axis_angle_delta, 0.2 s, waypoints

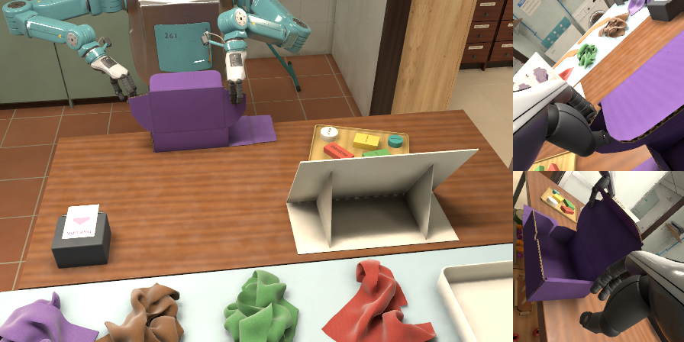R 484 -185 976, 13 17 -98, 69 69 22, 30, tips 15 24 124, 21 69 125, 4 70 125. L 608 140 1019, 1 0 -100, -100 -4 -1, 0, tips 14 -38 123, 20 -50 125, 4 -51 125. Base. Camera 1971 34 1866, -77 10 -63, 13 99 0

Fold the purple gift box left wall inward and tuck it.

right position: -1.0 3.0 -1.0; rotation: -0.06 -0.08 0.99 16.4; gripper: 3.0; thumb: 0.0 0.0 0.0; index: 0.0 0.0 0.0; middle: 0.0 -0.1 0.0
left position: 0.0 -0.1 -0.3; rotation: 0.66 0.74 -0.12 0.6; gripper: 0.1; thumb: 0.4 -2.8 -1.3; index: -0.1 2.0 -1.1; middle: 0.1 1.0 -0.5
base: -0.1 0.0 0.0
